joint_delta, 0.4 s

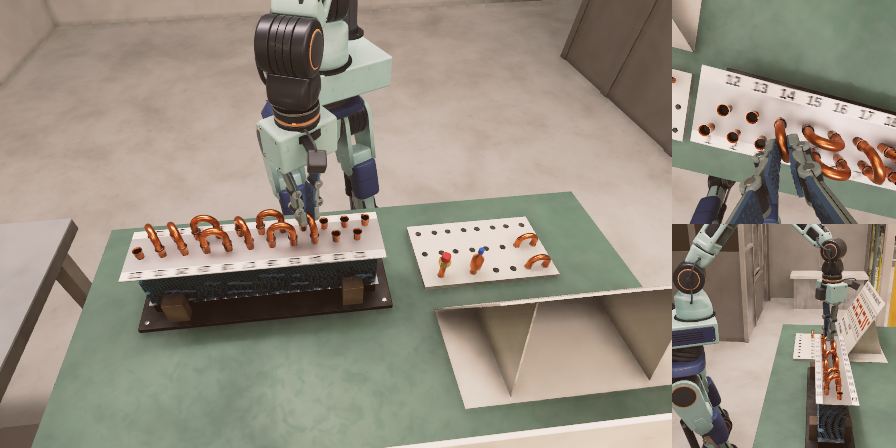R joints 7 32 -31 100 20 53 126, 457 -249 227, 0 1 -100, 13 -99 -1, 12. Torso joints 430. Base. Camera 909 -430 713, -60 32 -73, 48 88 -1

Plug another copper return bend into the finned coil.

R499499500501500500500515 B500500500
